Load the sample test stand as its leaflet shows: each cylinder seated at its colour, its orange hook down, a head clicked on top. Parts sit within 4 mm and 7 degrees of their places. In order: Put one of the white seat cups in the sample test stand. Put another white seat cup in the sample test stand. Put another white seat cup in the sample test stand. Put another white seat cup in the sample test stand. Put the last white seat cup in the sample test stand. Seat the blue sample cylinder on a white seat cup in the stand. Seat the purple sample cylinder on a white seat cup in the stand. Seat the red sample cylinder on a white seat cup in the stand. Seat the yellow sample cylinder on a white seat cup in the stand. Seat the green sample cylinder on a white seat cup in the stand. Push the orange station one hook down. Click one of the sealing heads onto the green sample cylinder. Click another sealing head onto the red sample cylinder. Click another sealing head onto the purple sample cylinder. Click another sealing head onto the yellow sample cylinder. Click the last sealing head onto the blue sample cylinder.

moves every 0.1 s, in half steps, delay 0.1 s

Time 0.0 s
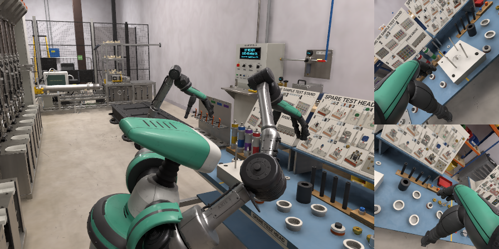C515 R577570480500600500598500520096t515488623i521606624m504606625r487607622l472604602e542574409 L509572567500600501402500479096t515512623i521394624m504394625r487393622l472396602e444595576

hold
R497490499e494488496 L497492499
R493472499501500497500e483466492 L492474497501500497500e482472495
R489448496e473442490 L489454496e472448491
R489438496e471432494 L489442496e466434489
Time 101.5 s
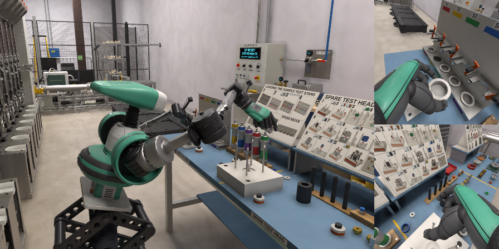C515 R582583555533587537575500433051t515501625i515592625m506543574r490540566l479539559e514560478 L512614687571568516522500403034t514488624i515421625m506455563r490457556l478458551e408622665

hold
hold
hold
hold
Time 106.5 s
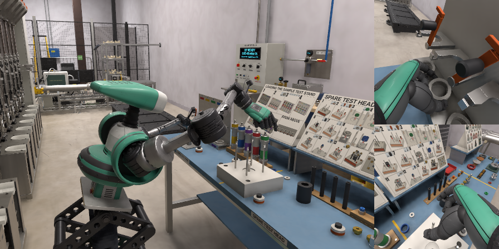C515 R582583555533587537574500433051t515501625i515592625m506543574r490540566l479539559e514560478 L520639751574565518522501402034t515487624i515421625m506455563r490457556l478458551e428624661

L503510501
L500508500
hold
hold
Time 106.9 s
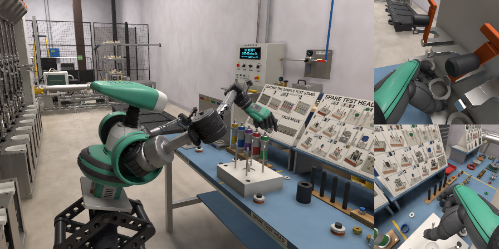C515 R582583555533587537574500433051t515501625i515592625m506543574r490540566l479539559e514560478 L520641752571568517523500403034t515487624i515421625m506455563r490457556l478458551e430623661

hold
L499502498t500492499i501509499
Lt501500500i499500500
L500504500t500501500i500499500
L497500499t500502500i500499500
L481488491t500502500i500498500
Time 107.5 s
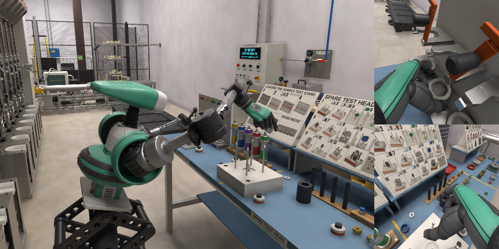C515 R582583555533587537574500433051t515501625i515592625m506543574r490540566l479539559e514560478 L520641751571568517523500403037t515489624i516419625m506455563r490457556l478458551e430623661

L458472484t500503500i500498500
L429456471t500507500i500492500m500501504r500501502l500501503e403502518
L416446457500502500500t500508500i500490500m500501506r500502506e381490519
L429438436502504504500i500493500m500500506r500501505l501502506
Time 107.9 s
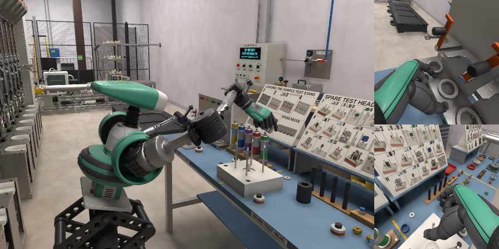C515 R582583556533587537575500433051t515501625i515592625m506543574r490540566l479539559e514560478 L508634746571568517523500403047t515495625i515411625m506456566r490459559l478459553e413624664

L453434418501508506500m500500506l500501503
L476430405499510507500m500500505r500500502l500500503
L488428402499510507500m500501504r500500502l500500502
L492428400499510507500r500500502
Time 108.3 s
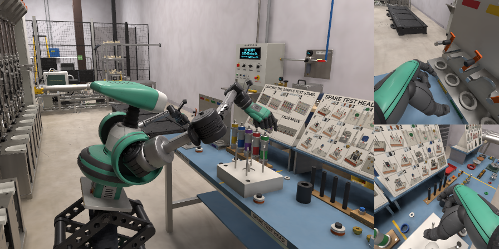C515 R582583555533587537574500433051t515501625i515592625m506543574r490540566l479539559e514560478 L502622728569571514518502402051t515498624i515408625m506456573r490459563l478460557e399618666

L494428401499510507500m500500501r500500502e481464507
L500434399497510508500r500500502l501500501
L510438397497510508500
L521450393497510508500r500501501
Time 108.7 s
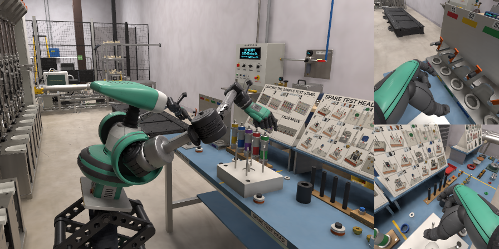C515 R582583555533587537574500433051t515501625i515592625m506543574r490540566l479539559e514560478 L502609708566574510513501401051t515498624i515408625m506456574r490459565l479460559e398613667

L534458392499510507500r500501501l500501501
L546468393499510507500
L553476394499510507500
L558482396500510509500
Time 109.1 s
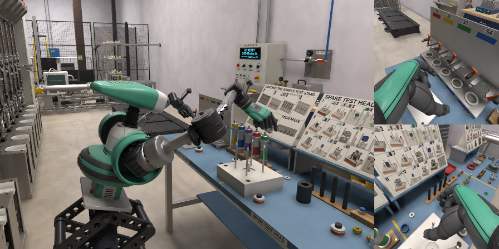C515 R582583555533587537574500433051t515501625i515592625m506543574r490540566l479539559e514560478 L510603687563578505507501400051t515498624i515408625m506456574r490460566l479461560e412616667

L558484396500510509500
L560484395499510507500
L558484396499510507500
L561486397499508507500e592486471
